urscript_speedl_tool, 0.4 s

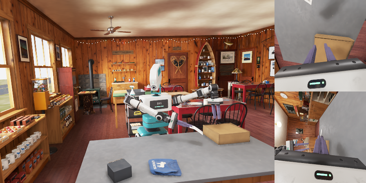R 412 486 1404, 91 28 -30, -26 96 8, 0. L 668 449 1503, 9 99 -10, -37 13 92, 36. Base. Camera 672, 0 13 99, 100 4 0

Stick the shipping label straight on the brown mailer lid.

speedl(in_tool([-0.135, -0.038, 0.145, 0.02, -0.19, -0.05]), a=5) # right
rq_move(255) # right
speedl(in_tool([-0.034, -0.027, 0.001, -0.07, -0.12, 0.42]), a=5) # left
rq_move(183) # left
set_base([0.000, 0.000, 0.000])
